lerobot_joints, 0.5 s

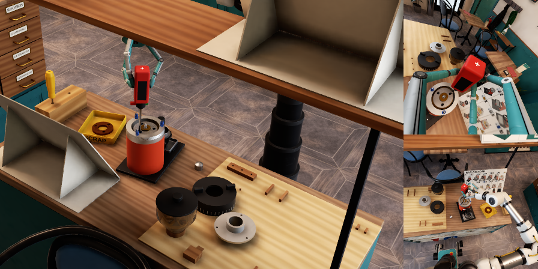R joints 90 87 -89 111 -67 37 -123, 575 -259 1165, 64 55 -54, 68 -73 7, 28, tips 0 -36 197, 4 12 194, -5 12 195. Torso joints 406. Base. Camera 1653 625 1991, -70 -42 -58, -55 83 6
{"j1.pos": 90.3, "j2.pos": 87.1, "j3.pos": -88.8, "j4.pos": 111.5, "j5.pos": -66.6, "j6.pos": 36.8, "j7.pos": -122.8, "grip.pos": 16, "thumb_x.pos": 0.0, "thumb_y.pos": -36.1, "thumb_z.pos": 196.5, "index_x.pos": 3.6, "index_y.pos": 12.1, "index_z.pos": 194.0, "middle_x.pos": -5.4, "middle_y.pos": 11.9, "middle_z.pos": 194.8, "t1.pos": 406.1, "forward.pos": 0.0, "left.pos": 0.0, "turn_left.pos": 0.0}

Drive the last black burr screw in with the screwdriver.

{"j1.pos": 89.3, "j2.pos": 87.1, "j3.pos": -89.3, "j4.pos": 111.4, "j5.pos": -66.3, "j6.pos": 35.6, "j7.pos": -123.8, "grip.pos": 18, "thumb_x.pos": 0.0, "thumb_y.pos": 14.9, "thumb_z.pos": 178.6, "index_x.pos": -15.4, "index_y.pos": -19.9, "index_z.pos": 178.0, "middle_x.pos": 20.9, "middle_y.pos": -16.1, "middle_z.pos": 176.7, "t1.pos": 406.1, "forward.pos": 0.1, "left.pos": -0.2, "turn_left.pos": 0.0}
